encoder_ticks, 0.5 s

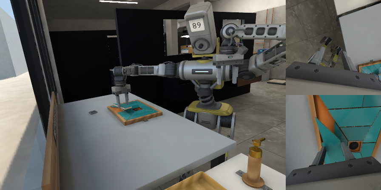R joints 107 88 -100 111 -87 96 -49, 352 -426 69, 0 1 -100, -95 31 0, 49. L joints 134 48 -97 121 128 -97 105, 300 160 225, 0 0 -100, 52 -85 0, 55. Torso joints 368. Base. Camera 1110 275 386, -79 -56 -25, -56 82 -8
3264,3050,907,3306,1059,3136,1489,49,3571,2594,942,3430,3509,949,3246,55,368,0,0,2048

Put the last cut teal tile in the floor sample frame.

3230,3107,912,3223,1022,3118,1462,40,3571,2594,941,3431,3509,949,3246,55,368,0,0,2048
